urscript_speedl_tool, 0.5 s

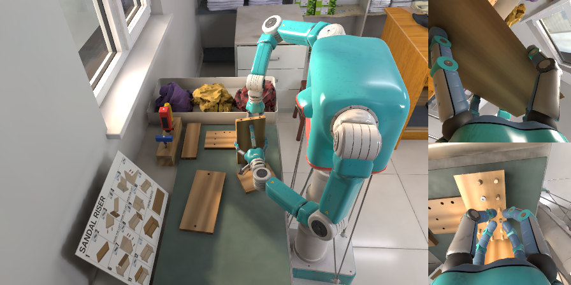R 127 983 1192, 1 100 1, 57 0 -82, 18, tips 0 -16 123, 15 0 123, 0 16 123, -16 0 123. L 91 954 1021, -12 1 99, -99 0 -12, 113, tips 0 63 124, 93 0 111, 0 -63 125, -93 0 111. Base. Camera 1090, -5 68 73, 100 7 0

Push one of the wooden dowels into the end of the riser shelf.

speedl(in_tool([-0.004, 0.002, 0.035, 0.00, -0.02, 0.00]), a=5) # right
rq_move(219) # right
set_thumb([0.000, 0.000, 0.000]) # right
set_index([0.000, 0.000, 0.000]) # right
set_middle([0.000, 0.000, 0.000]) # right
set_ring([0.000, 0.000, 0.000]) # right
speedl(in_tool([0.000, 0.000, 0.000, 0.00, 0.00, 0.00]), a=5) # left
rq_move(57) # left
set_thumb([0.000, 0.000, 0.000]) # left
set_index([0.000, 0.000, 0.000]) # left
set_middle([0.000, 0.000, 0.000]) # left
set_ring([0.000, 0.000, 0.000]) # left
set_base([0.000, 0.000, 0.000])
